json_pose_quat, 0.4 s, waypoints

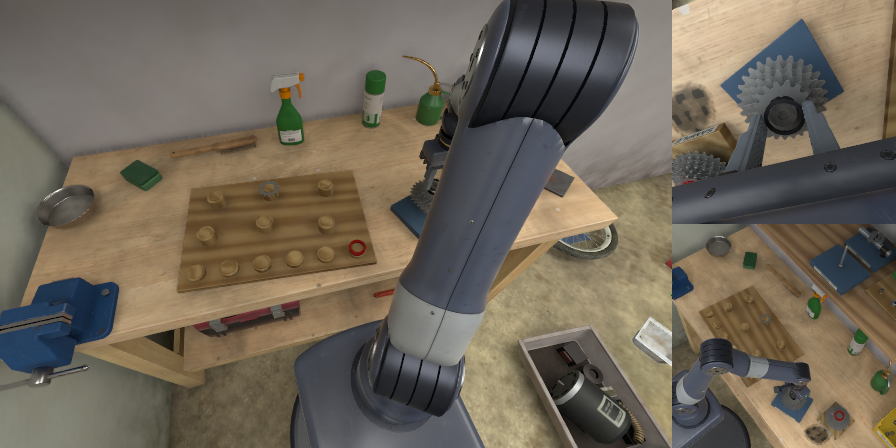R 416 -253 124, 1 1 -100, 6 100 1, 40. Camera 10 131 668, 55 -17 -82, -30 -95 0
{"arm": {"position": [0.416, -0.253, 0.124], "rotation": [0.003, 0.031, 1.000, 0.003], "gripper": 0.040}}

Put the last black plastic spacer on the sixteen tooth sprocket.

{"arm": {"position": [0.415, -0.254, 0.117], "gripper": 0.033}}
